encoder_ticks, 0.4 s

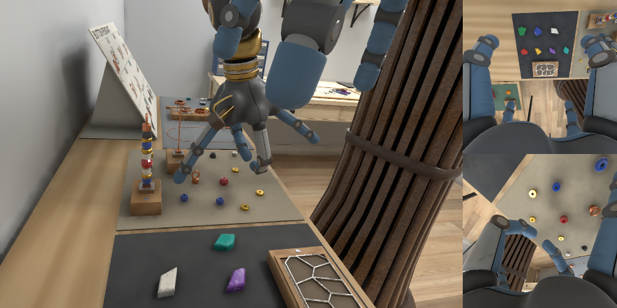R joints 21 88 -106 94 -78 75 -5, 597 22 59, -25 7 -97, -26 -97 0, 22, tips 0 -21 162, 146 0 157, 0 21 163, -146 0 157. L joints -40 93 80 95 -86 -98 58, 752 279 292, 11 -4 -99, 38 -92 8, 195, tips 0 110 179, 110 0 179, 0 -110 179, -110 0 179. Torso joints 352. Camera 952 411 319, -55 -72 -42, -82 56 12
2292,3049,843,3123,1158,2901,1988,22,0,-21,162,146,0,157,0,21,163,-146,0,157,1588,3101,2959,3128,1064,934,2713,195,0,110,179,110,0,179,0,-110,179,-110,0,179,352

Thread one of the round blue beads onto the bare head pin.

2291,3031,825,3118,1140,2884,1986,23,0,-21,162,146,0,157,0,21,162,-146,0,157,1588,3101,2959,3128,1064,934,2713,195,0,110,179,110,0,179,0,-110,179,-110,0,179,352
